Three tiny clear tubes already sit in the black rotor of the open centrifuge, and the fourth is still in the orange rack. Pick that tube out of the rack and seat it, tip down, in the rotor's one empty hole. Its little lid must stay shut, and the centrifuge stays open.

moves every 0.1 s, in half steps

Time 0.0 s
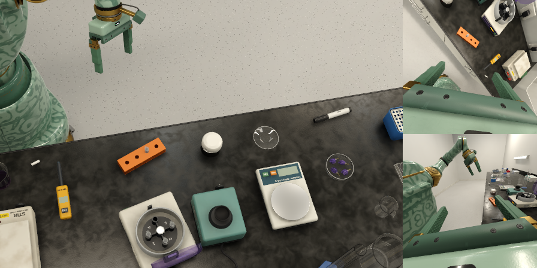C563 R367810414589507545545485412110e285858428 L474810454509590458444470423110e484783544

L500500500500500500460
L503508495499500498460
L510522485498502494460
L521542469497502488462
L531560454497504482500
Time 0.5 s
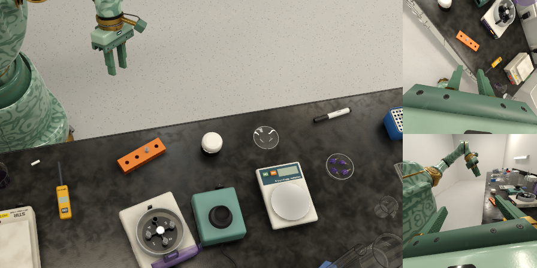C563 R367810414589507545545485412110e285858428 L477817449514589457441472424032e486786542

L537574444495506474500
L537582440493506469500
R499498502 L538584442493508467500
L537584444492508465500
L537586446492508465500
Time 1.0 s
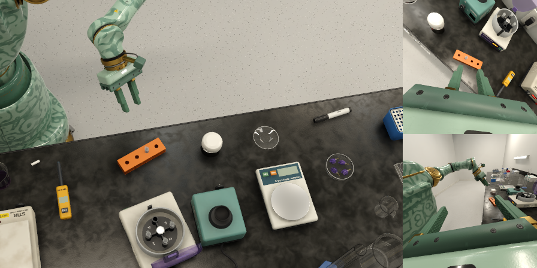C563 R367810414589507545545485412110e285858428 L487839434535580451430487430032e491797530

L534588451493508467500
L530590459492506471500
L526590466493504475500
L520576476495504483500
L513554486497502490500
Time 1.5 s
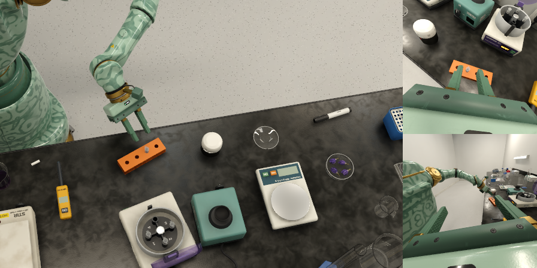C563 R367810414589507545545486412110e285858428 L494861424548569445425499434032e493810521

L507532494
hold
hold
hold
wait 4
L507510494
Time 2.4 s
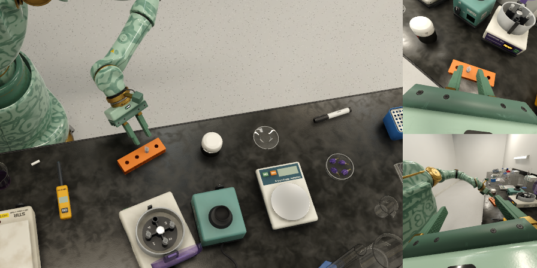C563 R367810414589507545545486412110e285858428 L494864424549568445425500433032e493812520

L513522486
L516532483
L514534484
L509528489
L507516494
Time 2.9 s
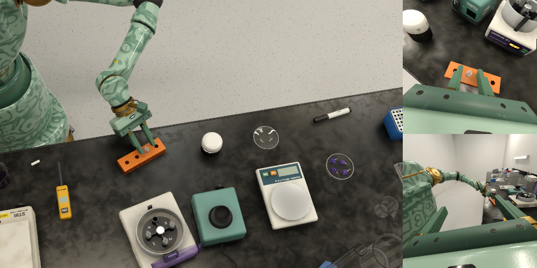C563 R367810414589507545545486412110e285858428 L498872420549568445425500433032e493818517

L501506498
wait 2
L501498502500500500478
hold
L500500500
hold
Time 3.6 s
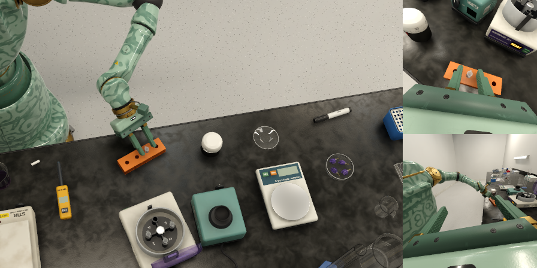C563 R367810414589507545545485412110e285858428 L498873419549568445425500434032e493819517

hold
hold
L501498502500500500497
hold
hold
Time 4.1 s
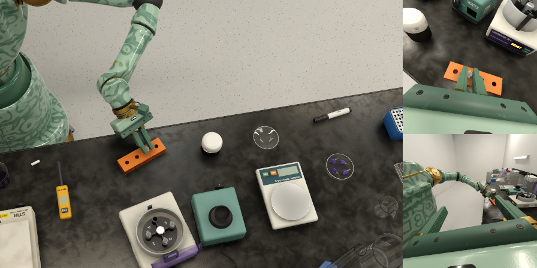C563 R367810414589507545545486412110e285858428 L498873419549568445425500434012e493819517

hold
L498484501
L498468501
L499446496
L499430490
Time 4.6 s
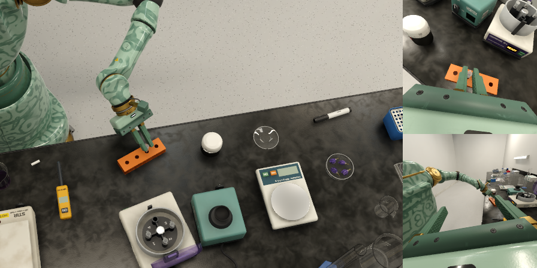C563 R367810414589507545545485412110e285858428 L498866419549568445425500434012e493817517

L500420469
L500418446
L500430425e491538422
L501442413e484536405
L503454404
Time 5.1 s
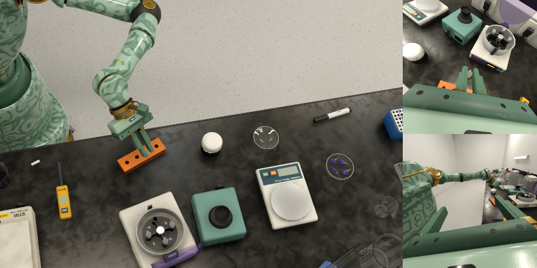C563 R367810414589507545545485412110e285858428 L498847403548568445425500434012e491822502

L505466399
L510480400
L514490407
L514496430
L511500456
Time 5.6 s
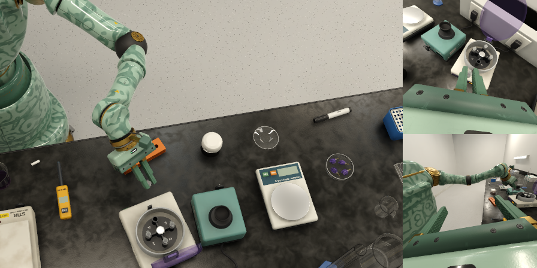C563 R367810414589507545545486412110e285858428 L501842378548569446425500434012e482826477

L507502479
hold
hold
hold
hold
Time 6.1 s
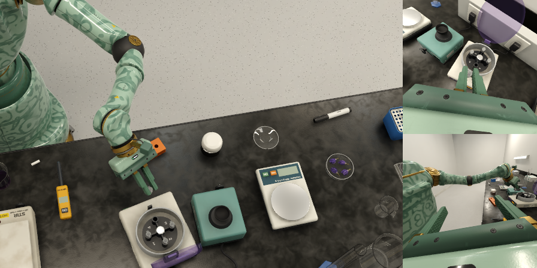C563 R367810414589507545545486412110e285858428 L502842376549568445425500434012e481826475

L506500484
L511500464
L514506446
L517514439
L516526452
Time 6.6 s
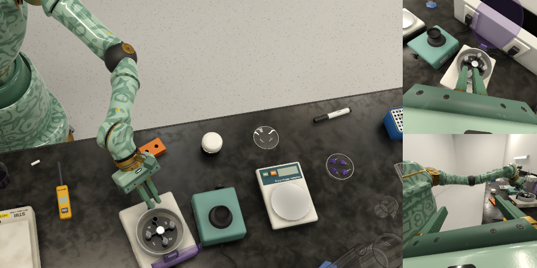C563 R367810414589507545545486412110e285858428 L505844365549568445425500434012e475825466

L510536470
L505534486
L501528496
L500524500
L501524502
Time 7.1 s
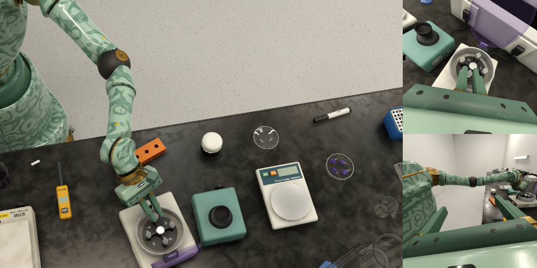C563 R367810414589507545545486412110e285858428 L506852361549568445425500434012e472826463

L499522502
L499520502
hold
L501504502
hold
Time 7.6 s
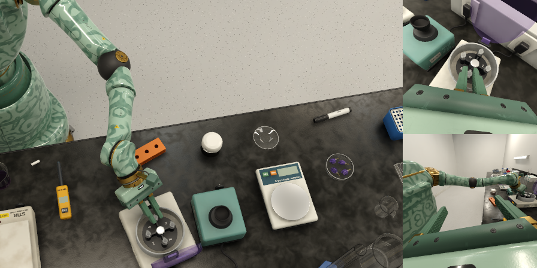C563 R367810414589507545545485412110e285858428 L506856361549568445425500434012e472828463

hold
L500500500500500500512
hold
L500500500
hold
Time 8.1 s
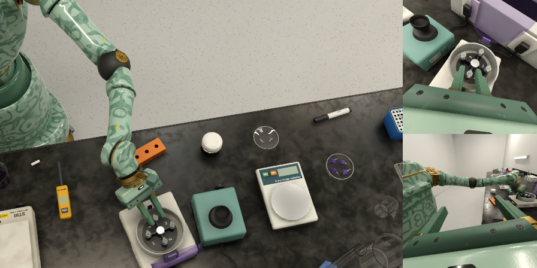C563 R367810414589507545545486412110e285858428 L506857361549568445425500434024e472828463

L497490503
L494476508
L488456516
L476436527
L467426538501500502540
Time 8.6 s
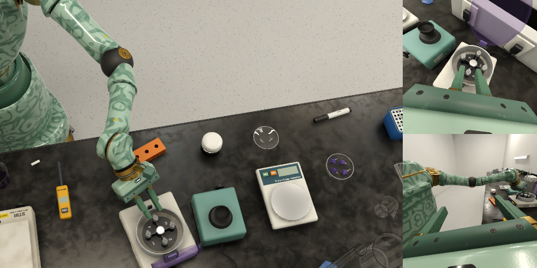C563 R367810414589507545545486412110e285858428 L503848364549568445425500434024e475827466

L462426544501500502540
L466438541500498500540
L474454532500498500540
L483474519500500500540
L494488508502500499517
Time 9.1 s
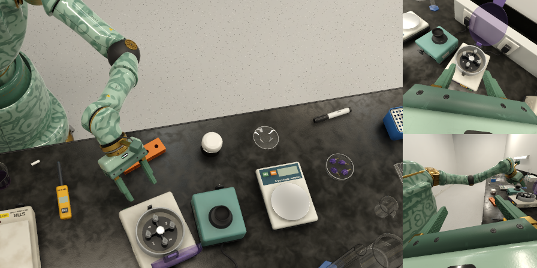C563 R367810414589506545545486412110e285858428 L496834373549567445425500434072e479825470

hold
hold
hold
hold
hold
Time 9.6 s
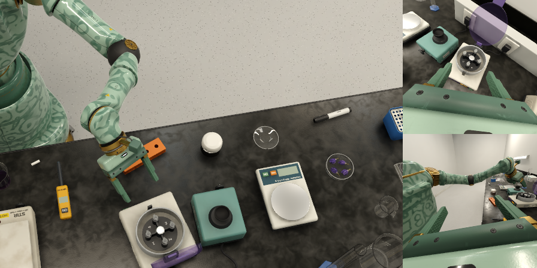C563 R367810414589507545545486412110e285858428 L495834373549568445425501433080e478824470

hold
hold
hold
hold
hold
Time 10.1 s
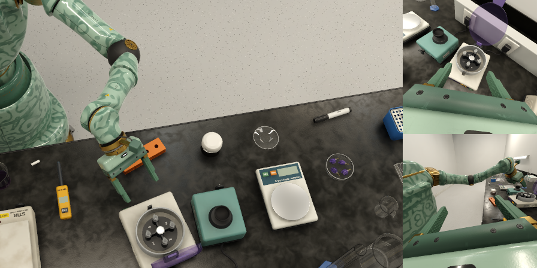C563 R367810414589507545545486412110e285858428 L495834373549568445425501433080e478824470

done
